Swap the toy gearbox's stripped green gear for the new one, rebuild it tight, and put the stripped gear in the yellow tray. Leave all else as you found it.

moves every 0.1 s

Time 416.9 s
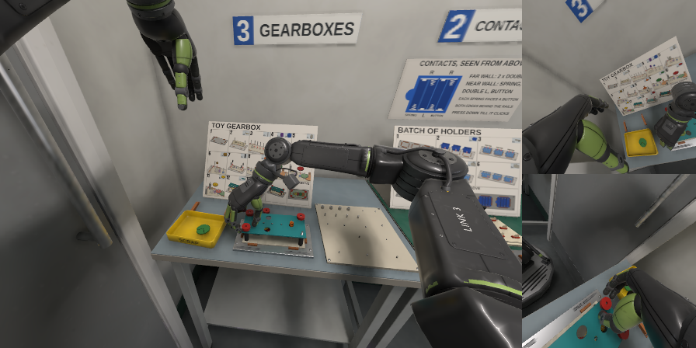C530 R488594347500600500409500459030t515525624i524569625m506570625r490540566l479539560e577544326 L464513350501600500509500400096t515512623i521394624m504394625r487393621l472396602e439507267

R499499500499448501500
R499499499500447500500
R499500499500447500500e449504511
R499500500499447500500
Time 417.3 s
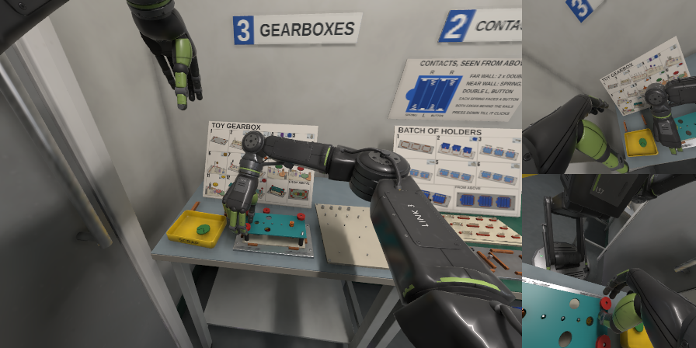C530 R488594347499600500465499406030t515525624i524569625m506570625r490540566l479539560e558548332 L464513349501600500509500400096t515512623i521394624m504394625r487393621l472396602e440507267

R500499500499447499500e449500503
R500499499500461499500
R499499499501482499500
hold
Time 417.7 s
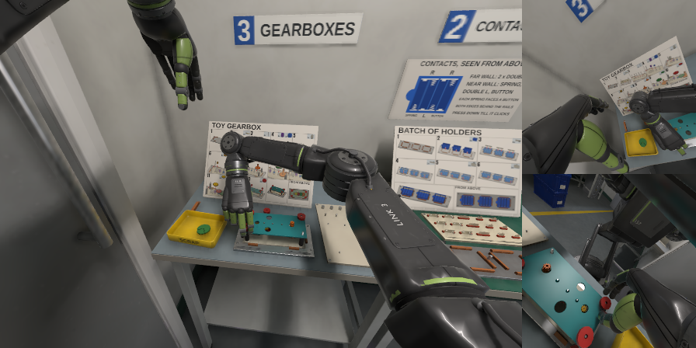C530 R488595347499600499510500401030t515525624i524569625m506570625r490540566l479539560e544548333 L464513349501600500509500400096t515512623i521394624m504394625r487393621l472396602e440507267

R501499499
Ri500499500
Rt500504500i500495500m500496500
hold
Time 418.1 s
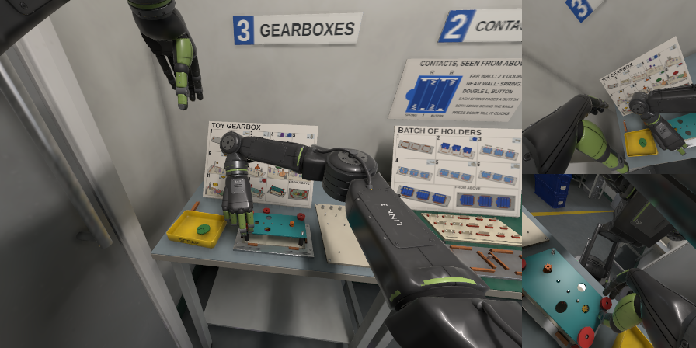C530 R488595347500600500510500401025t515527624i524566625m506568625r490540566l479539560e544548333 L464513349501600500509500400096t515512623i521394624m504394625r487393621l472396602e440507267

R500499499500502499500t500504500i500495500m500496500
Rt500504500i500496500m500496500
R500499499501505500500m500496500
R500499499501508500500t500503499m500499499
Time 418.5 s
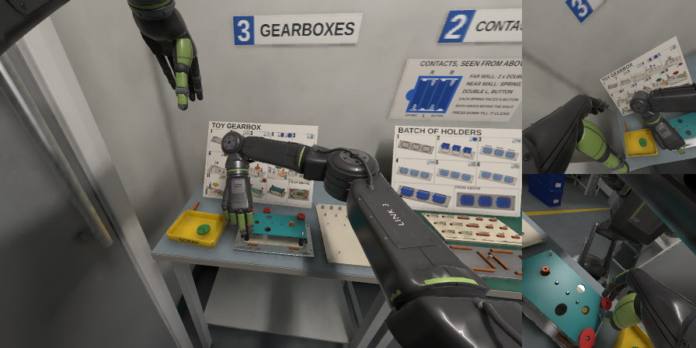C530 R488595347500600500504500400020t515529624i524563626m506564625r490540566l479539560e545548333 L464513349501600500509500400096t515512623i521394624m504394625r487393621l472396602e440507267

R500499499501516500500t501510497i499495498m500496498r500500497l500501498
R500499498501528500500t502517494i498492497m500493497l501500497e523498500
R500499498501540500500r500500497l501501497
R500498498501548500500t503517495i499491497m500492497r500500497l501501497e545497494
